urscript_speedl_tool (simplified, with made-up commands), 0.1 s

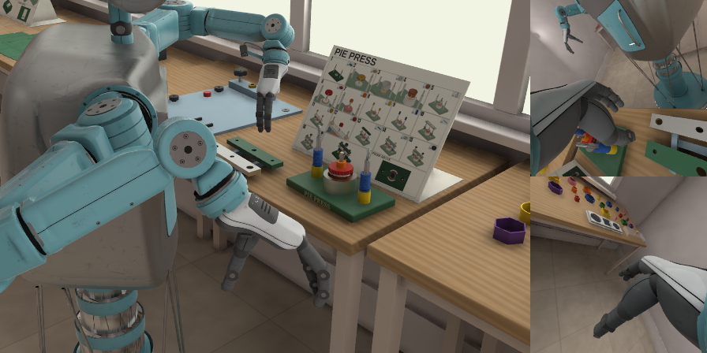R 16 488 668, 0 100 0, 99 0 -15, 96, tips 15 -12 123, 21 106 124, 4 106 125. L 9 562 1435, 0 100 -2, 11 2 99, 51, tips 15 -13 125, 24 -80 126, 6 -80 125. Base. Camera 710, 1 44 90, 100 -1 0

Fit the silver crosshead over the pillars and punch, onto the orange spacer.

right: speedl(in_tool([0.000, 0.000, 0.000, 0.00, 0.00, 0.00]), a=5)
right: rq_move(0)
right: set_thumb([0.000, 0.000, 0.000])
right: set_index([0.000, 0.000, 0.000])
right: set_middle([0.000, 0.000, 0.000])
left: speedl(in_tool([0.076, 0.038, 0.031, 0.02, 0.00, 0.74]), a=5)
left: rq_move(119)
left: set_thumb([0.000, 0.000, 0.000])
left: set_index([0.000, 0.000, 0.000])
left: set_middle([0.000, 0.000, 0.000])
set_base([0.000, 0.000, 0.00])
